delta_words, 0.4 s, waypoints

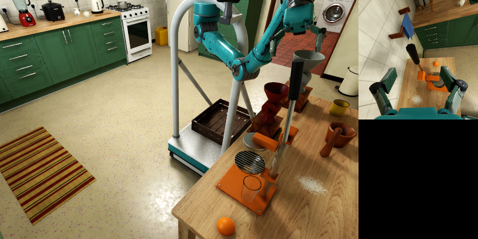R 308 207 557, -26 59 -77, -81 31 50, 96. Camera 1623, 0 62 79, 100 1 0

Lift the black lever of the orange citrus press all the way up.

R left 12 down 4 away 63 tipnear 8 ccw 6 tipright 1 open 1
